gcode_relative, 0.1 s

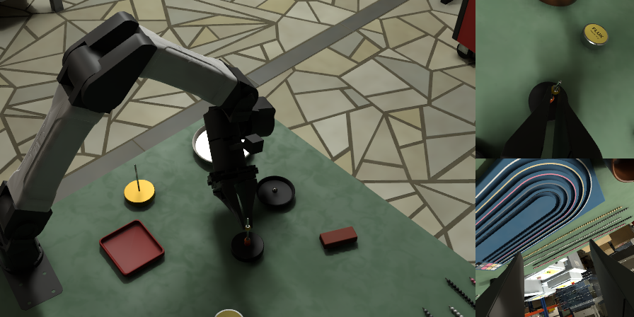R 316 -307 130, 59 3 -81, 22 95 20, 75. L 390 125 61, -25 -75 -61, -96 29 3, 9. Camera 27 -423 898, 37 58 -72, 85 -53 0

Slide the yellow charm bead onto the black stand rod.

T2 G91 G1 X-0.5 Y-0.3 Z-4.7 A1.6 B-0.6 C0.0 S7.9
